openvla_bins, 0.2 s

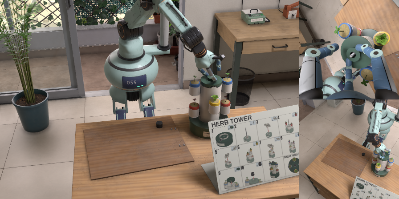R 297 -119 1775, 46 58 67, -71 69 -10, 47, tips 0 -38 146, 25 13 149, -24 13 149. Base. Camera 1142, -2 -85 -52

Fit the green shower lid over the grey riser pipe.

128 131 130 128 128 128 57 128 128 128 128 128 128 128 128 128 128 128 128
